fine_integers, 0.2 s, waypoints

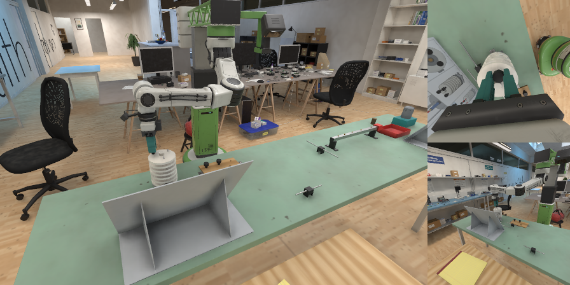R 698 -391 197, 0 0 -100, -100 10 0, 23. Base. Camera 1511 -352 616, -86 23 -45, 26 97 0
69820,-39105,19652,21117,-23238,-74,2333,0,0,0

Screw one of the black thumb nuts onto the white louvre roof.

69888,-39012,19488,17343,-26189,-83,0,-7,-1,5
